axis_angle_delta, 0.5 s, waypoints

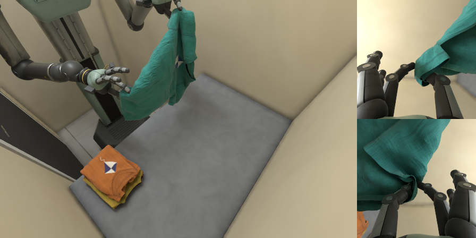R 593 -73 356, 94 35 -7, 6 3 100, 0, tips 0 -10 146, 23 78 145, 0 7 148, -23 77 145. L 579 206 525, 98 -20 1, 1 0 -100, 0, tips 0 8 146, 23 -78 145, 0 -9 149, -23 -78 145. Base. Camera 1017 -242 785, -41 40 -82, 72 69 -2

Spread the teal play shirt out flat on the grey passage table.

right position: 0.0 0.0 0.0; rotation: 0.19 0.98 -0.05 0.1; thumb: 0.0 1.9 -1.0; index: 0.0 0.0 0.0; middle: 0.0 -2.8 -1.6; ring: 0.0 0.1 0.0
left position: 0.0 0.0 0.0; rotation: 0.15 0.99 0.05 0.1; thumb: 0.0 -1.8 -0.9; index: 0.0 0.0 0.0; middle: 0.0 2.9 -1.6; ring: 0.0 0.0 0.0
base: -8.6 -0.1 2.2
